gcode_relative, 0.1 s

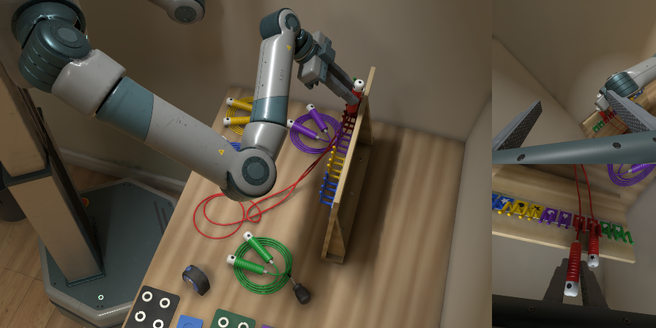R 701 -286 357, 62 -35 -70, 48 87 0, 23. L 564 -56 641, 64 -71 -29, -75 -51 -41, 128. Camera 181 -1086 1426, 17 53 -83, 95 -31 -1

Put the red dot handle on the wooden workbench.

T1 G91 G1 X0.0 Y0.0 Z0.0 A0.0 B0.0 C0.0 S12.5
